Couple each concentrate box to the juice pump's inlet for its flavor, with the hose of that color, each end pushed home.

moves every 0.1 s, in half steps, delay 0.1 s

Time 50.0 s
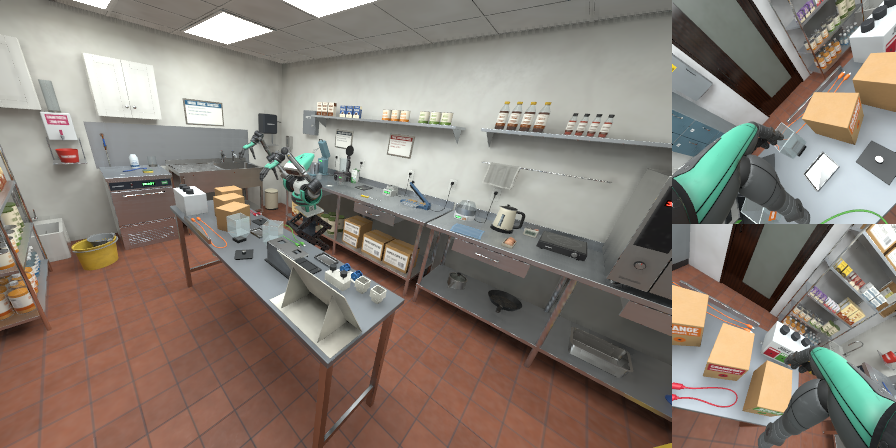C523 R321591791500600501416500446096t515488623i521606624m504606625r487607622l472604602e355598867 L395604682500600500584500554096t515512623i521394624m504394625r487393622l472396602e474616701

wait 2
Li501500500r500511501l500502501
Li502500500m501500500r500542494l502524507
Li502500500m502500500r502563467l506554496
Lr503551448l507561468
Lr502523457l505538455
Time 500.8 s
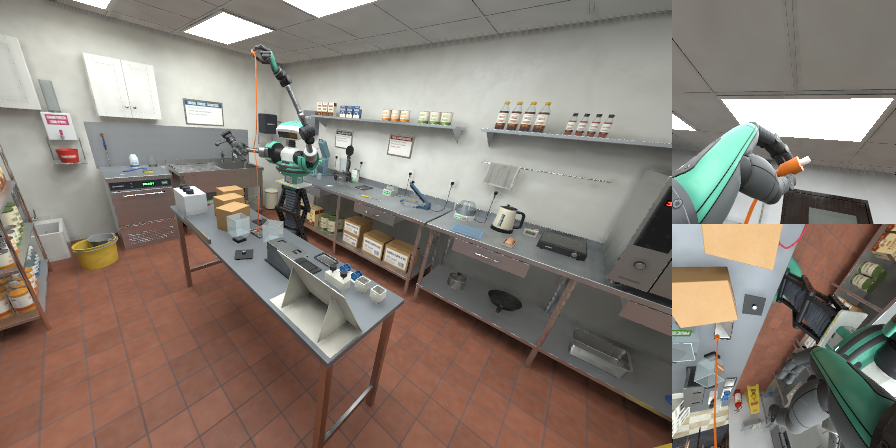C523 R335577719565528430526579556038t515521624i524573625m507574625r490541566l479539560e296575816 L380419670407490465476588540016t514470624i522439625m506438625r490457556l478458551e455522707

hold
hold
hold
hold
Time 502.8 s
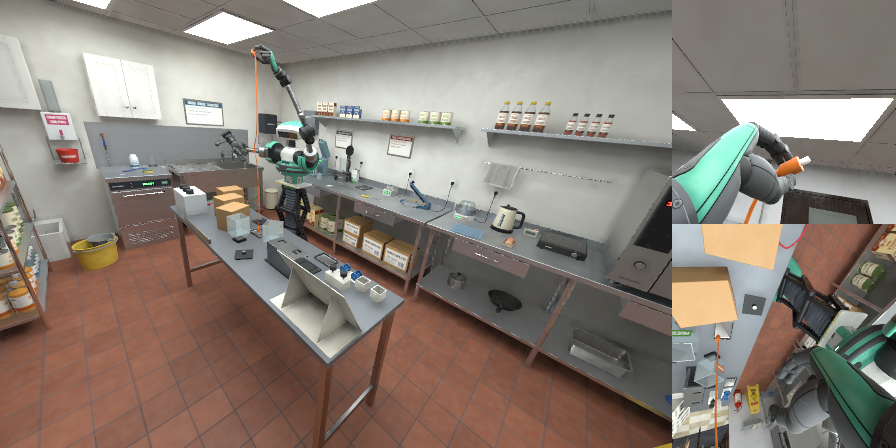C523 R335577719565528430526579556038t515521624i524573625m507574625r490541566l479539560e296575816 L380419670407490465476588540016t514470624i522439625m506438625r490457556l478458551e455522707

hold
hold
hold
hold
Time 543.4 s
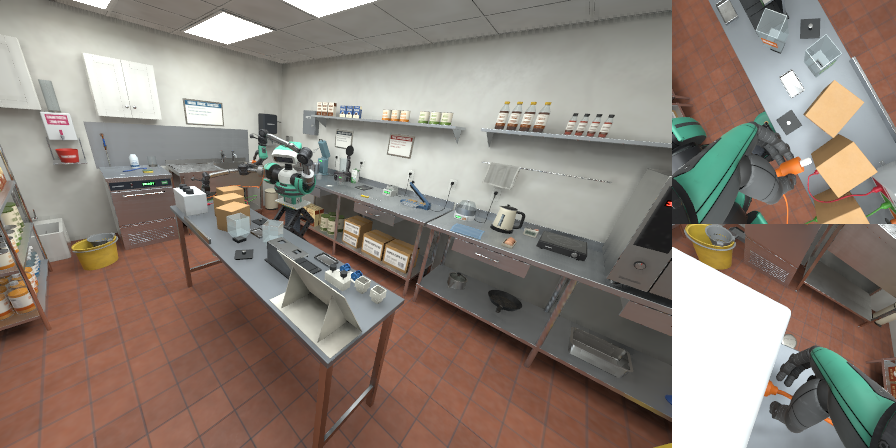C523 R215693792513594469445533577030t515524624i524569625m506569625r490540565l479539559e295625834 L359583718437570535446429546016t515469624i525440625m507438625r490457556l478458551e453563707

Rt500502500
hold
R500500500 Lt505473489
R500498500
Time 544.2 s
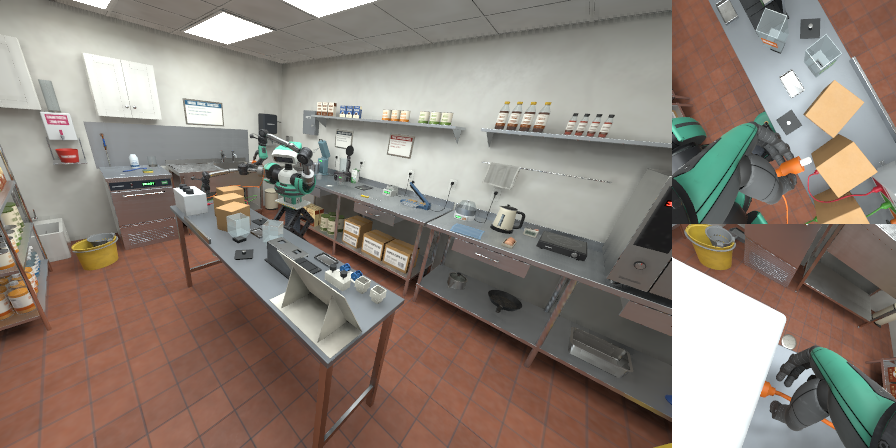C523 R215690793513594469445533577028t515526624i524568625m506568625r490540566l479539560e295624835 L359583718437570535446429546016t515469624i525439625m507438625r490457556l478458551e453563707

R524464521498474504500
R530466521498470504500
R530470519498468504500
R526472517498472504500t500498500i500501500m500502500
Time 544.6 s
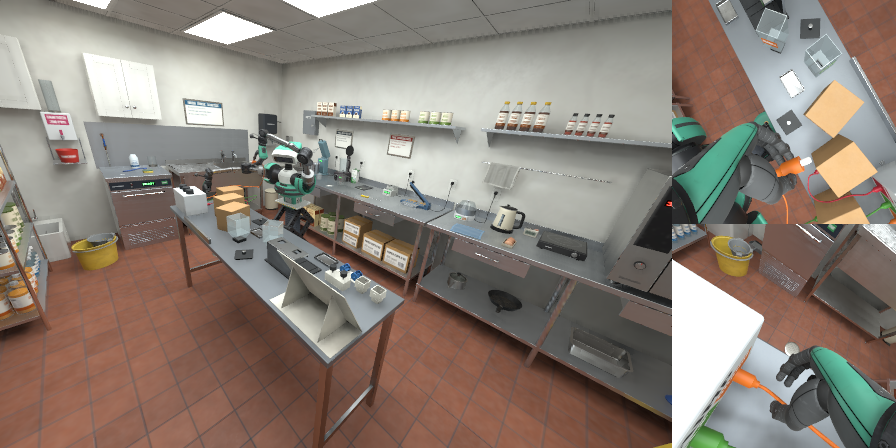C523 R219683797515594470432532566028t515526624i524568625m506568625r490540566l479539560e299623845 L359583718437570535446429546016t515469624i525439625m507438625r490457556l478458551e453563707

R521478512498478504500
R513486509498486502500
hold
R502498500
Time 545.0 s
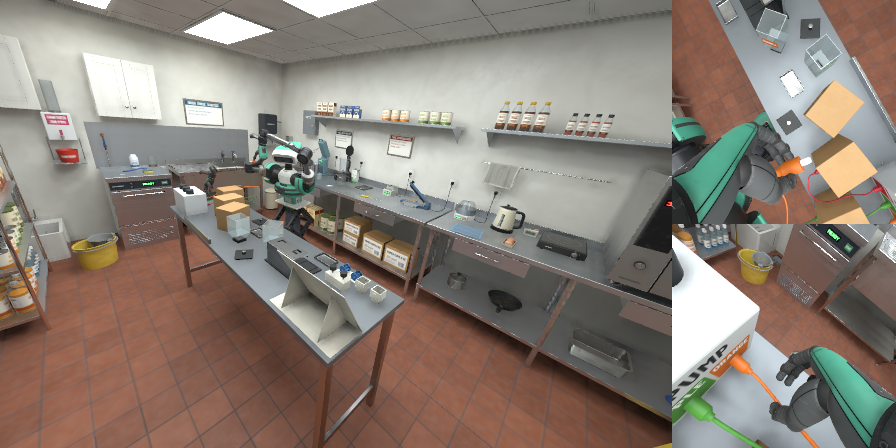C523 R224678800517594471422531554031t515524624i524569625m506570625r490540566l479539560e304623853 L359583718437570535446429546016t515469624i525439625m507438625r490457556l478458551e453563707

hold
hold
R502482496500498500500t500497500i500504500m500503500 L500508502
R505460492500496500500t500491500i500509500m500509500 L498518504
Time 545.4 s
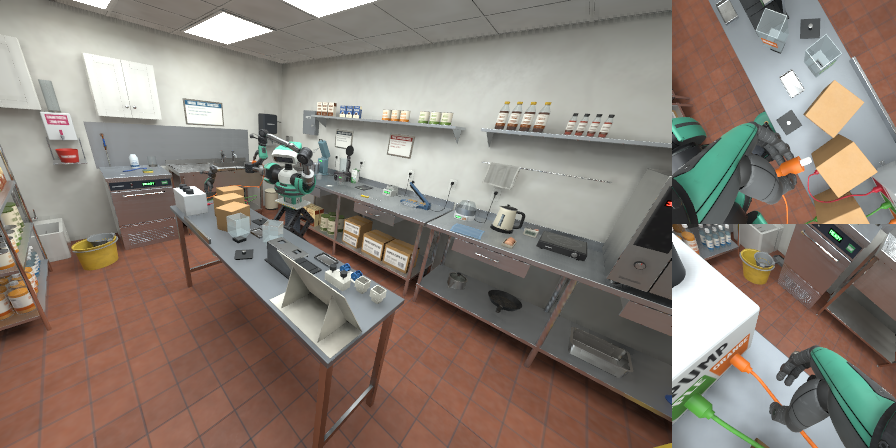C523 R224678800518594471421531553031t515524624i524570625m506570625r490540566l479539560e304623853 L359583718437570535446429546016t515469624i525439625m507438625r490457556l478458551e453563707

R510430485500494500500t500486500i500514500m500514500 L497530506t506473489e506500497
R512408477502492500500t500483500i500516500m500516500 L495540506
R517394470502490500500t500482500i500517500m500517500 L495550508e502516478
R524394462502486500500t500484500i500516500m500515500 L493558507t503480493i497511496m499510496e499524470
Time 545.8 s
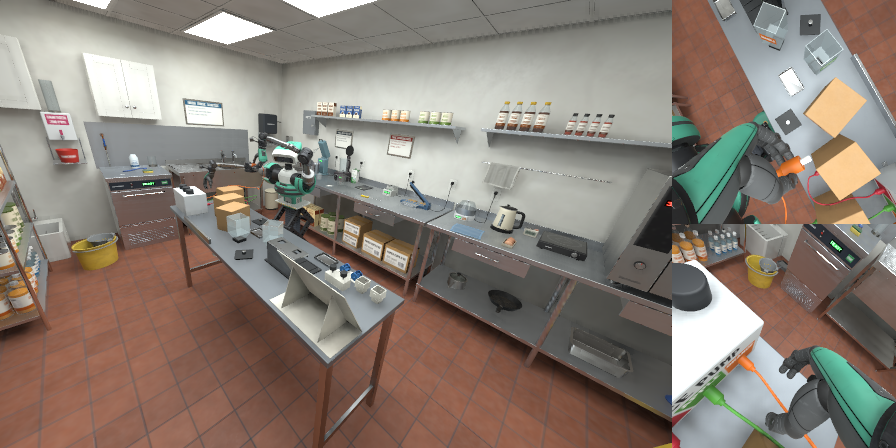C523 R226663797519594473419530550064t515508624i524586625m506587625r490540566l479539560e303622853 L358590719437570535446429546016t517469624i525439625m507438625r490457556l478458551e454563707

R533404449502480500500m500510500 L493560509t502481493i497510496
R543416434502474500500t500495500 L493560509m499509496
R554436423502468498500 L493562511i498510497
R561452414502464498500 L493562509
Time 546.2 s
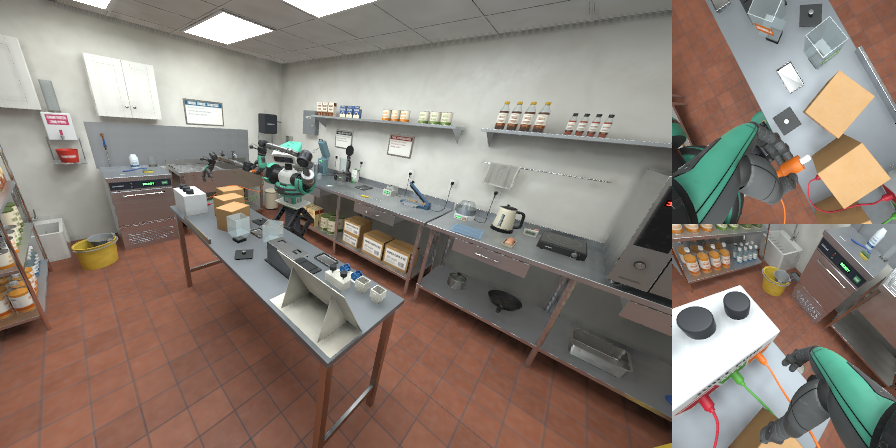C523 R233644786522595477412529537090t515494624i524600625m506599625r490540566l479539560e301620848 L356602721437570535446429546016t517470624i524439625m507438625r490457556l478458551e453567702

R564468408502460500500 L493562509t502478492i498512496m499511495
R566478406502460500500 L493562509t502476491i498514495m499512495e497508494
R568482407504460500500e486484464 L493562509500498500500t502474490m499512494e492504497
R568480409504460500500 L493562511500494498500t502473490i497515495m499513494e488502499
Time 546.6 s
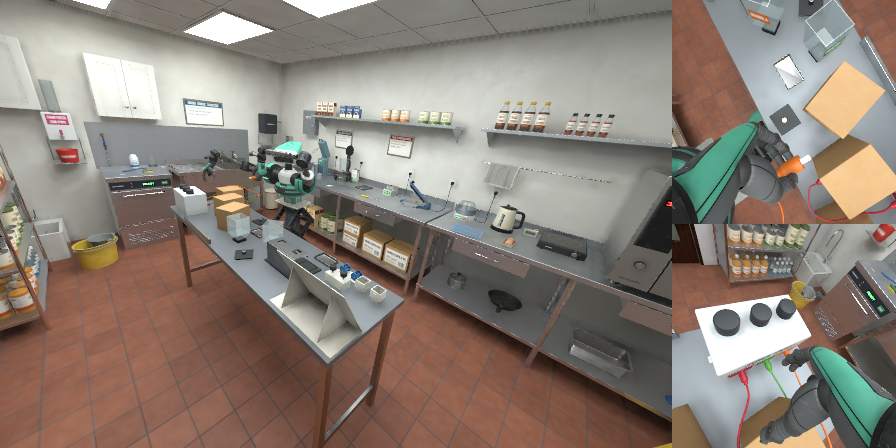C523 R247638767527595486405529513090t515494624i524600625m506599625r490540566l479539560e298618841 L355616723437570535446429546016t517469624i524439625m506438625r490457556l478458551e452569699

R566478408502460500500 L493560511498492496500
R568482409502460498500 L495562512498490496500t502473490
R568482407502462500500 L493560511498490496500
R568484405502462500500 L493560509498490496500
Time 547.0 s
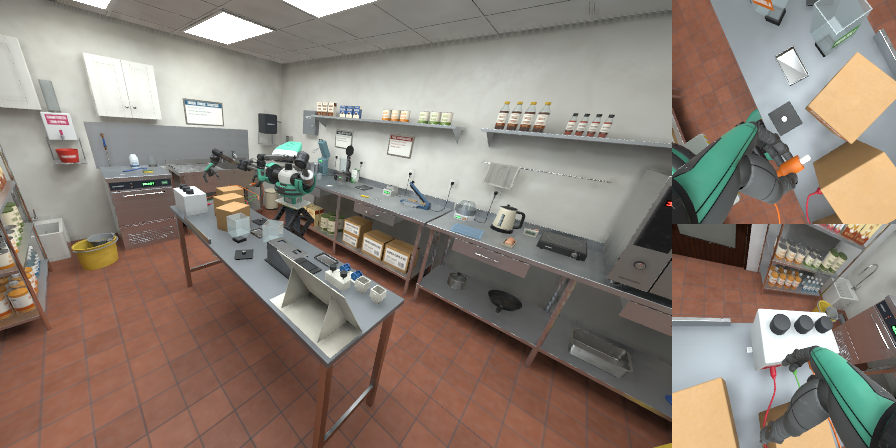C523 R261634749529595497405529486090t515494624i524600625m506599625r490540566l479539560e295614832 L353629725437572530442431543016t517469624i523438626m505439625r490457556l478458551e449569699

R570488405502460500500 L493562509498490496500
R570490405502460500500 L493562509498490496500t501474489e469498509
R570494405502462500500 L493560511498490496500
R570496405502464500500 L493560511498490496500
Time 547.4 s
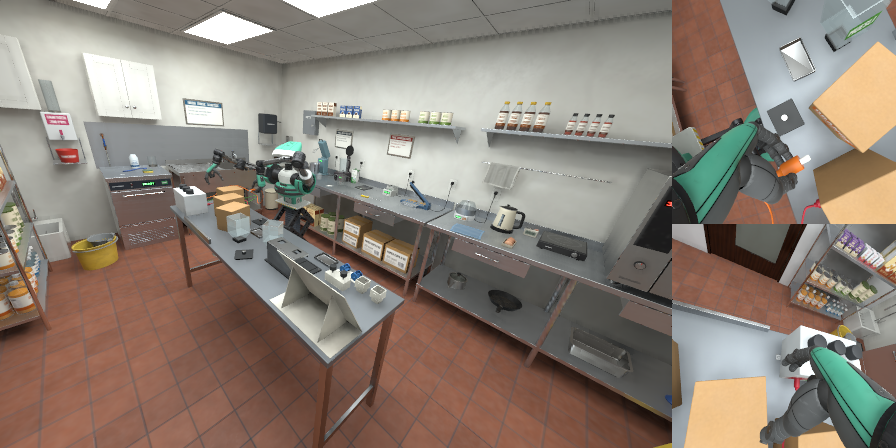C523 R276632730528596507413529461090t515494624i524600625m506599625r490540566l479539560e293611818 L351641727437574525437433539016t516469624i523438626m505439625r490457556l478458551e443570700

R570502405502464500500e508482424 L493562509498490496500
R570504405502464500500 L493562507500490496500
R570506405502466500500 L493562509500490496500t501474490
R572508405502466500500 L493562509498490496500
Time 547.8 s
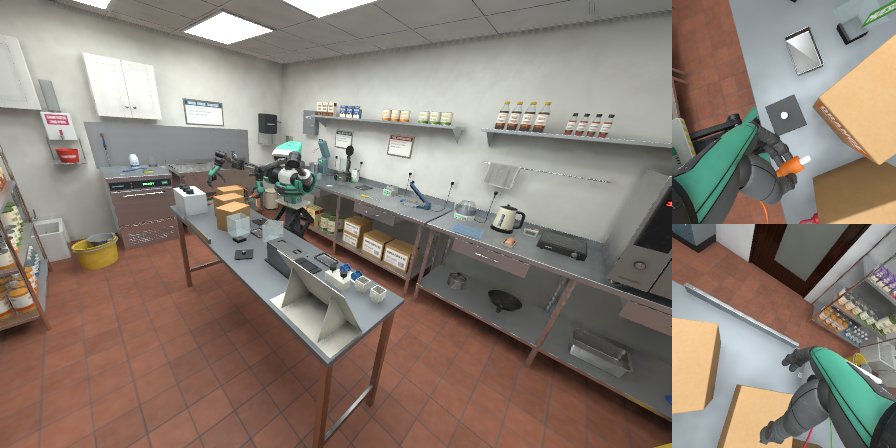C523 R290632711525595516426530440090t515494624i524600625m506599625r490540566l479539560e294607801 L349655728438576520432435535016t516469624i523439626m505438625r490457556l478458551e435571702

R572506405502464500500 L493560509498490496500
R572506405502464500500 L493560509498490496500
R572508405500466500500 L493560507498490496500e458528500
R572508405500466500500 L493560507500490496500t500476491i499513495m501512495e461546484
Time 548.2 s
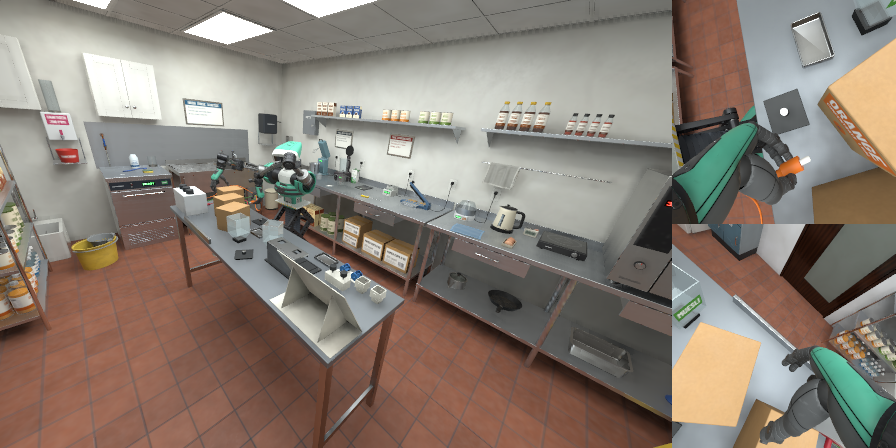C523 R305634691520595525443532424090t515494625i524600625m506599625r490540566l479539560e301606782 L348668730439578515428438530016t515469624i523439626m505438625r490457556l478458551e426574703

R570512405502466502500 L493562507500490496500t500478492i499512495m501511495e464552478
R568518411502466502500 L493558505500490498500t499482494i499510496m500509496e466550482
R553544431500474502500 L494550503498492498500t501480494m499511496e469548485
R535566455500484500500 L496542504500494498500t503477492i498510497m499512495e477538490
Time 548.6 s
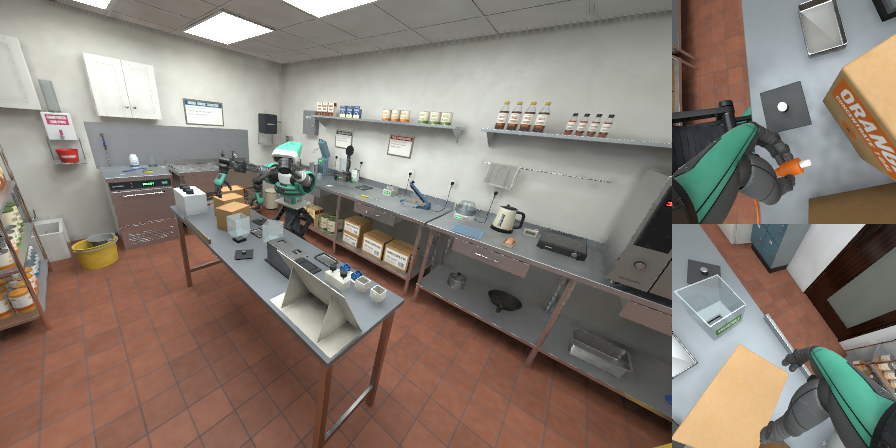C523 R319637673513594530463533413090t515494625i524600625m506599625r490540566l479539560e314605764 L346680731440579510424440525016t512470624i524440625m507437625r490457556l478458551e418583700

R514568479500492500500 L496530502500494498500t504481494i498508498m500511495e485528492
R503548494 L496520500e491522493
R498524502 Lt505481494m499511495
Li499508497
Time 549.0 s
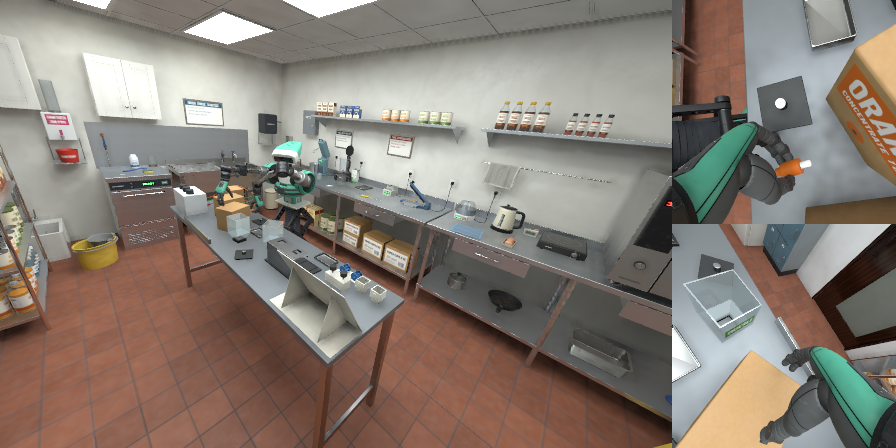C523 R322649669511594531468533411090t515494625i524600625m506599625r490540566l479539560e317610759 L345686731441580508423441523016t513470624i523440625m507437625r490457556l478458551e415590698

R500498500
hold
hold
hold
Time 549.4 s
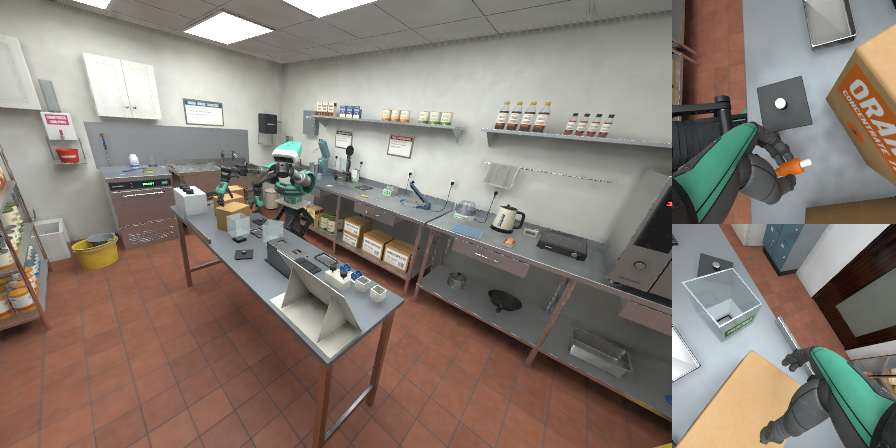C523 R322649669511594531467533411090t515494625i524600625m506599625r490540566l479539560e316611759 L346686731441580508423441523016t514470624i524440625m506437625r490457556l478458551e414590698

R495508493 L495506485502498498500
R491518489500502500500 L489510469504496496500e506532477
R491532487 L481514448508492497500e516550461
R491540487 L479516435510490497500
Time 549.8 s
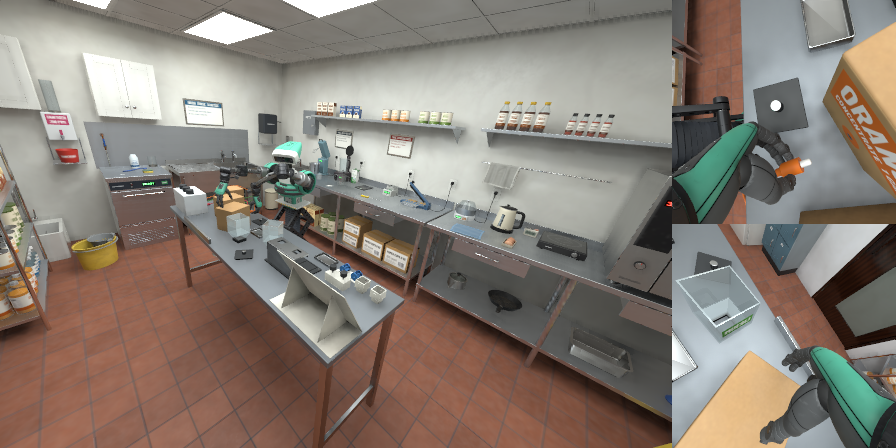C523 R321652668512594531467533412090t515494625i524600625m506599625r490540566l479539560e317612758 L344688727442581509422441520016t514470624i524440625m506437625r490457556l478458551e415593696

R495540493 L480512442508492497500
R498536498 L484506456506494497500
R500528502 L489502471504496498500
R502522502 L492500479502496498500
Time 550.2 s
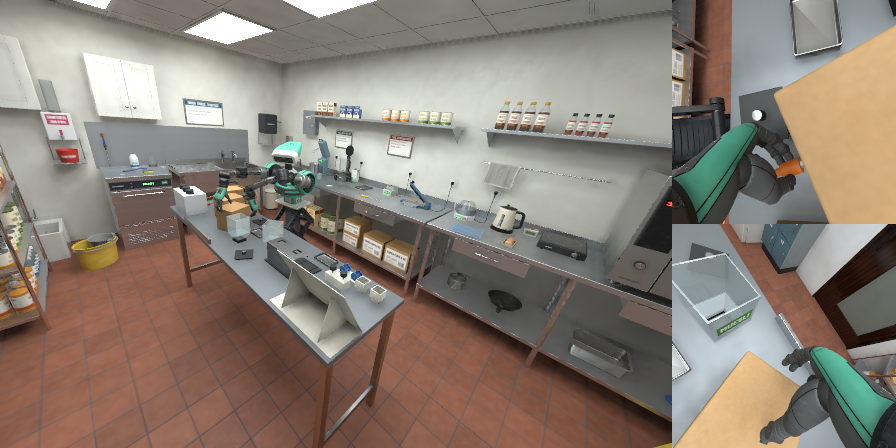C523 R320660666512594531467533412090t515494625i524600625m506599625r490540566l479539560e317615757 L340690715443582511419442512016t514470624i524440625m506437625r490457556l478458551e417601691

R502512502 L495500487
R500504500 Lt505481494i498509497
hold
hold
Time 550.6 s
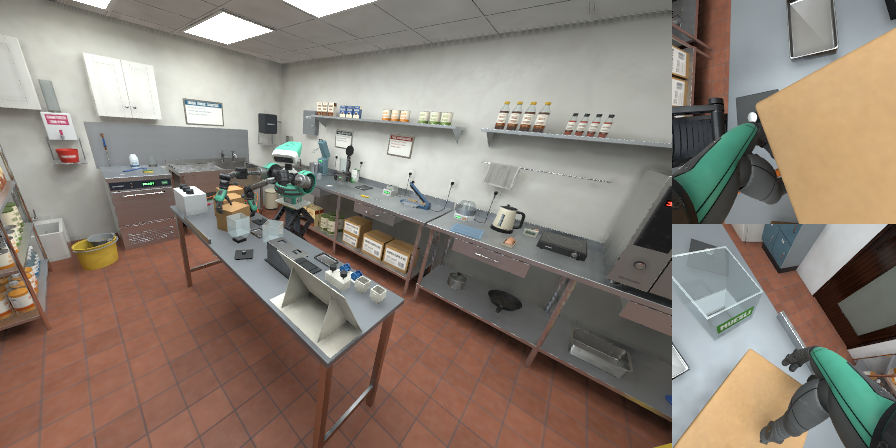C523 R320662666512594531467533412090t515494625i524600625m506599625r490540566l479539560e317617758 L339690713443582511419443511016t515470624i523439625m506438625r490457556l478458551e417602690

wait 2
L500498502
hold
Lt501481494
hold
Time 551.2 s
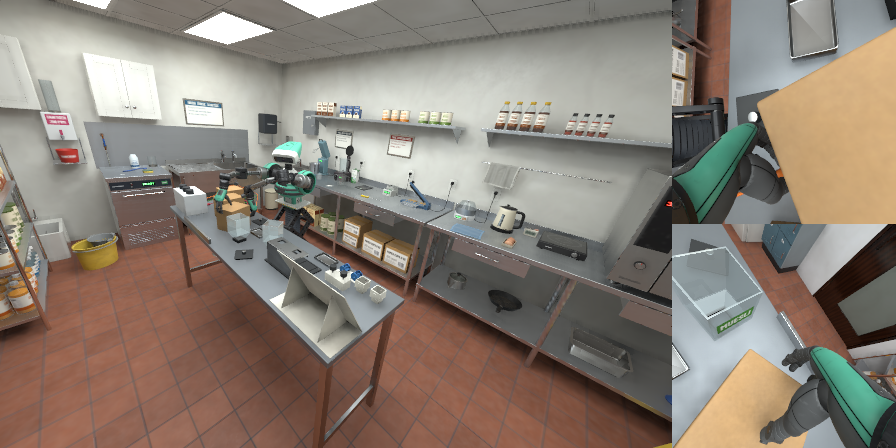C523 R320662666512594531467533412090t515494625i524600625m506599625r490540566l479539560e317617758 L339690713443582510419442511016t516470624i523439625m506438625r490457556l478458551e417602690

hold
L498498496
L497498492
L497500490
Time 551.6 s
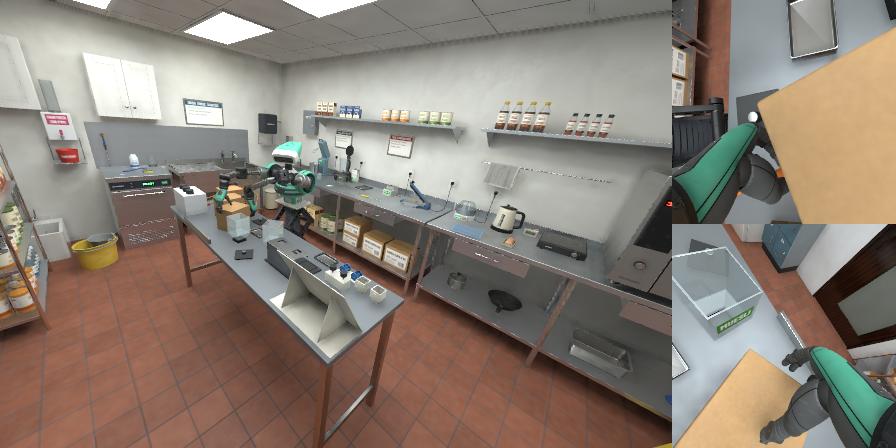C523 R320662666512594531467533412090t515494625i524600625m506599625r490540566l479539560e317617758 L339690713443582510419442511016t515470624i523439625m506438625r490457556l478458551e417602690

L497500490
L497500490
L495498489
L495500489
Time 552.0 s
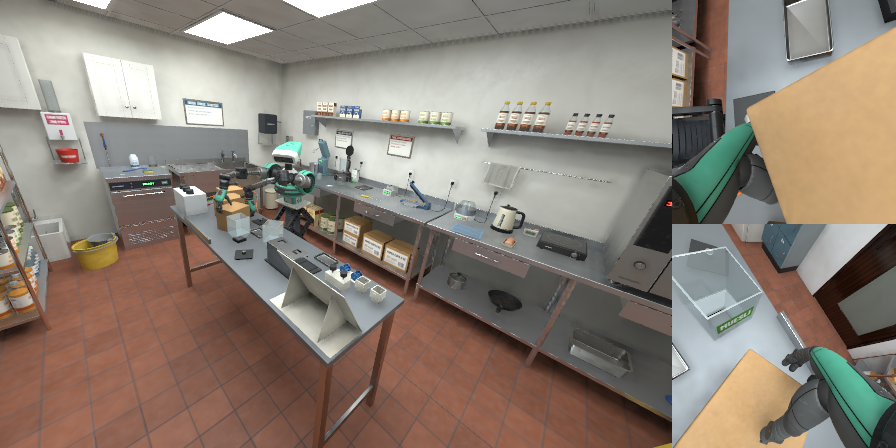C523 R320662666512594531467533412090t515494625i524600625m506599625r490540566l479539560e317617758 L338690711443582511419442511016t515470624i523439625m506438625r490457556l478458551e417602690

L495500487t504478492i499510496m500511495
Lt504475491i499512496m500513495
Lt505473489i498513495m499514493
hold
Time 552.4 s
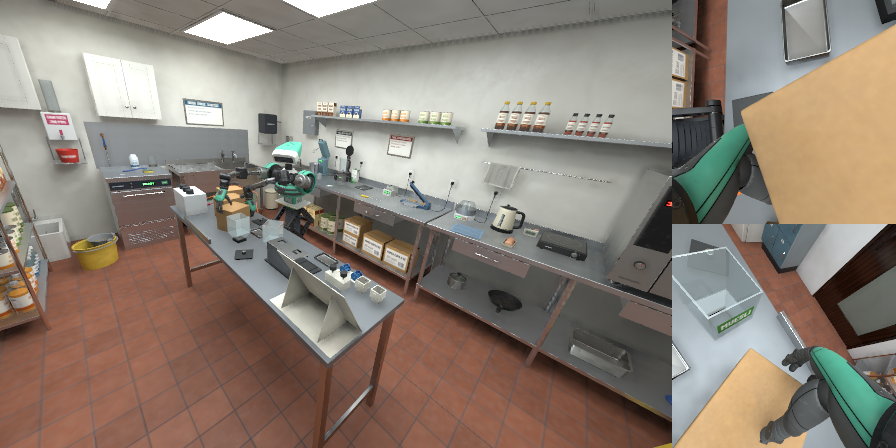C523 R320662667512594531467533412090t515494625i524600625m506599625r490540566l479539560e317617758 L338690710444582511419443511016t513470624i524440625m507438625r490457556l478458551e417603690

hold
R500500502
R501500506
R503500508
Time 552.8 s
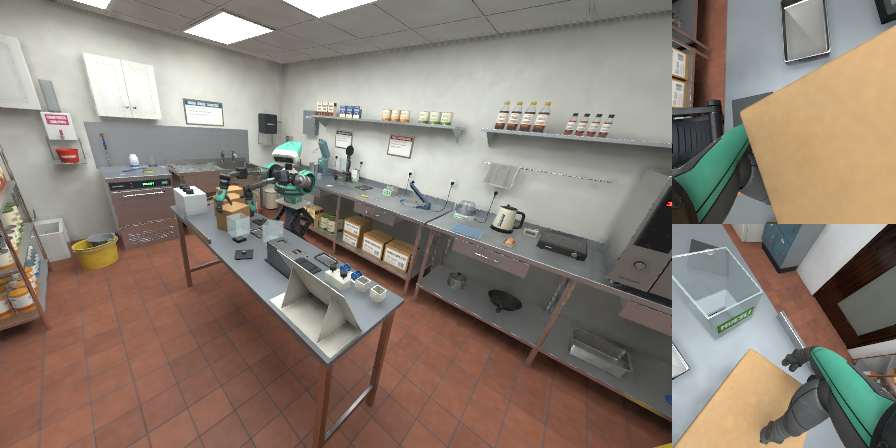C523 R320662667512594531467533412090t515494625i524600625m506599625r490540566l479539560e317617758 L338690710444582511419443511016t513469624i523440625m505437625r490457556l478458551e417603690

R505502509
R503502508
R503502508
R505500509
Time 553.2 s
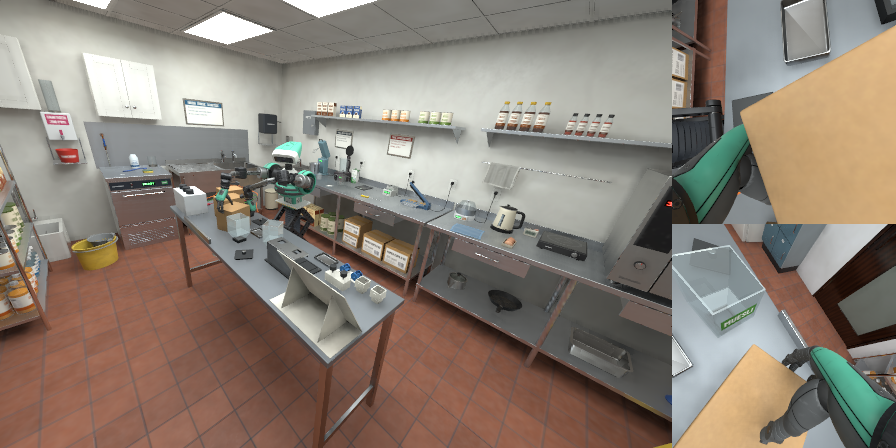C523 R321662669512595531467533412090t515494625i524600625m506599625r490540566l479539560e315617760 L338690710444582511419443511016t513469624i523440625m505437625r490457556l478458551e417603690

R505500511 Lt507474490
R505500511500500500500
R500500498i500497501 L500500500500500500500
Ri499495502m500495501
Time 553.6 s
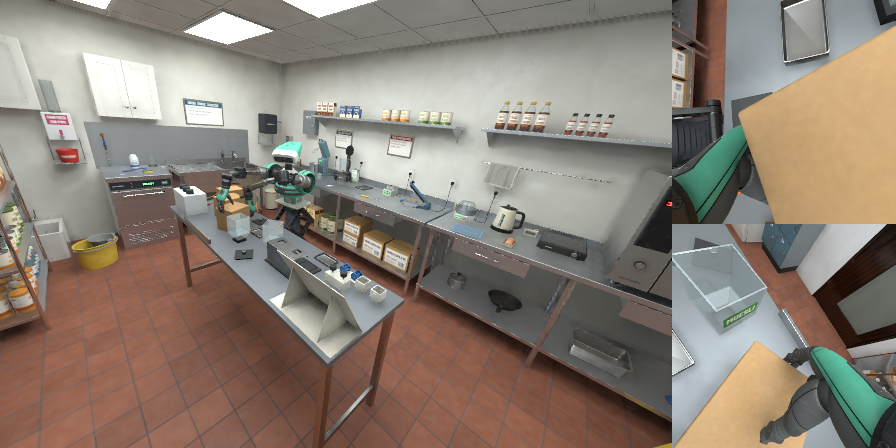C523 R322662670511595530466532411094t515494625i524603624m506603625r490540566l479539560e313617762 L338690710443582511419442511016t513469624i523440625m505438625r490457556l478458551e417603690

Ri499495502m500495501
Rm500496500
Ri500496500
Ri500496500
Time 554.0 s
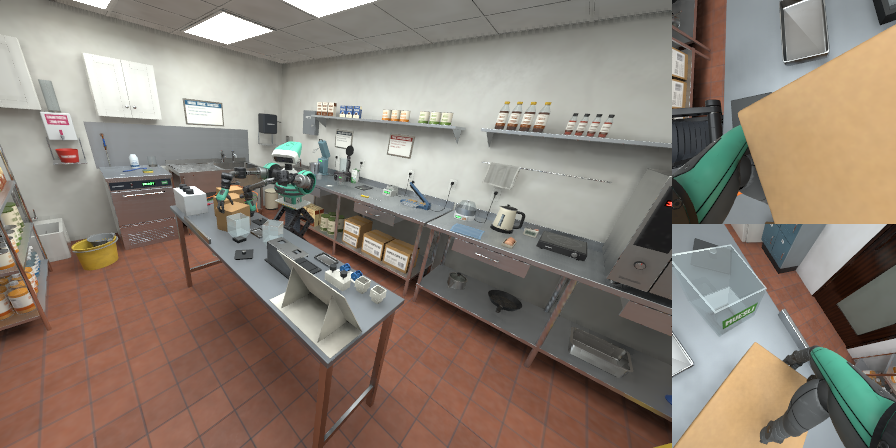C523 R322662670511595530466532412091t515494625i524600626m506600625r490540566l479539560e313617761 L338690710443582511419442511016t514469624i523440625m505438625r490457556l478458551e417603690

hold
R503500506
R505500509
R503500508
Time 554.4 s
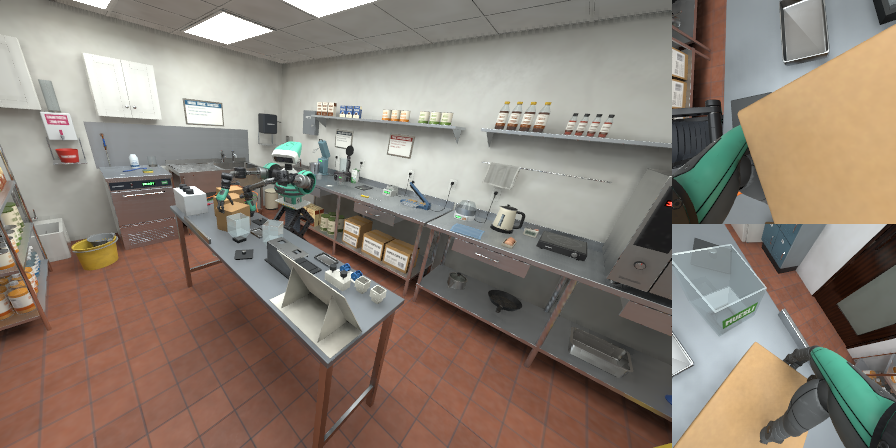C523 R322662670511595530466532412091t515494625i524600625m506601625r490540566l479539560e313617761 L338690710443582511419442511016t514469624i523440625m505438625r490457556l478458551e417603690

Rm500495501
R503498506i500494502
Rm500494501
Ri499493502m500493501 Lt506472489i498514495m500514494
L500498498t506471488
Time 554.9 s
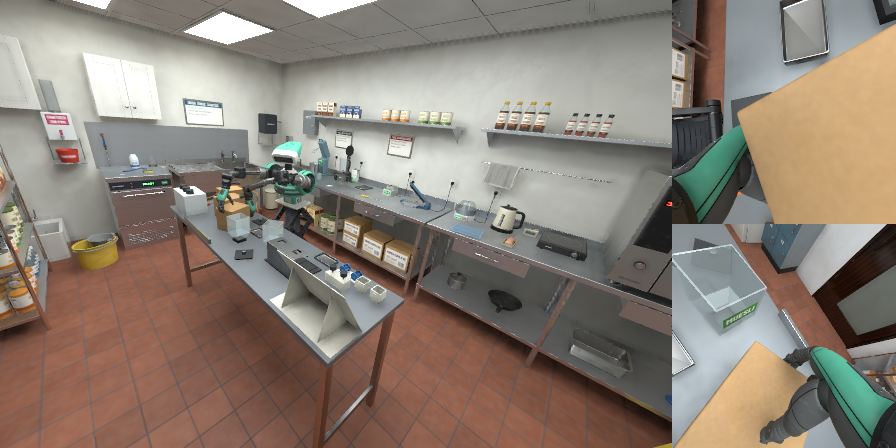C523 R322662670511595530466532411093t515494625i524602625m506602625r490540566l479539560e313617762 L338690710443582511419443511016t514469624i523440625m505438625r490457556l478458551e417603690

Ri499492502m500492501 L499498494m500515493
L495498487i498515494
Ri500491501m500491500 L494498481
Rm500490500 L492498479
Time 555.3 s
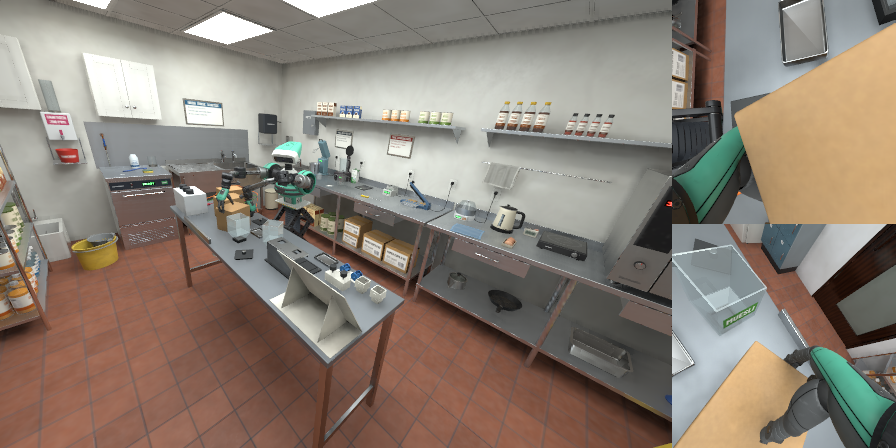C523 R322662670511595530466532411093t515494625i524602625m506602625r490540566l479539560e313617762 L338690709444582511419443511015t513469624i523440625m505438625r490457556l478458551e417603690

Ri499489501 L490498477
Rm500489501
Ri499488502m500488501 L490496481t507472489i498514495m500516493
hold
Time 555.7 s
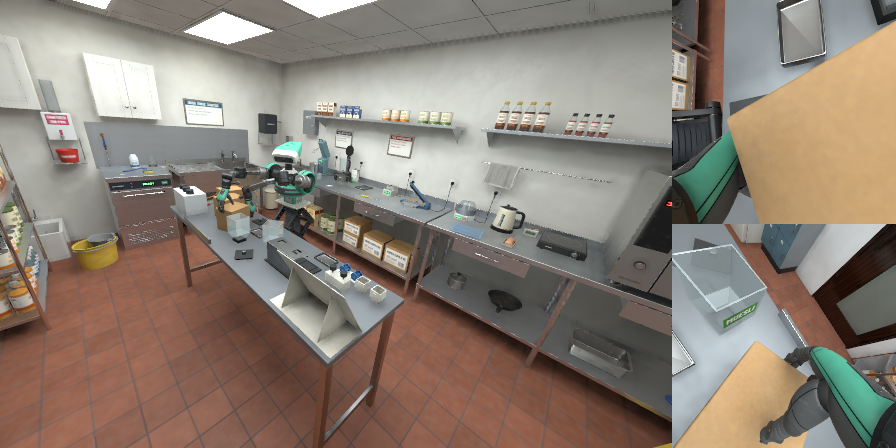C523 R322662670511595530466532411093t515494625i524602624m506602625r490540566l479539560e313617762 L338690708444582512418443511015t510468623i523440625m505436625r490457556l478458551e417604690

Ri499487503m500487501
L492496485t509469487i498516494m500519492
Ri499487503m500486501 L495496491t510466485i497518493m500521491
Ri499486503 L498496500t508472489i498514495m501517493
Ri499486502 L500496502t503489497i499506498m501507498
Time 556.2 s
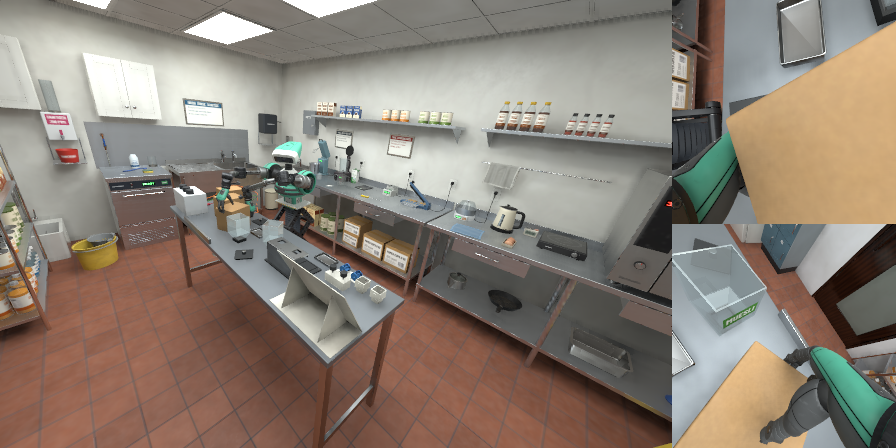C523 R322662670511595530466532411092t515494625i524601625m506601625r490540566l479539560e313617762 L338690708444582512418443511015t509467623i523440625m504435626r490457556l478458551e417604690

Rm500487500 L500496504t499501500i500499500m500499500
Lt499501500m499499500
L499496506t499502500i500498500m500498500
L504498517t500502500i500498500m500498500
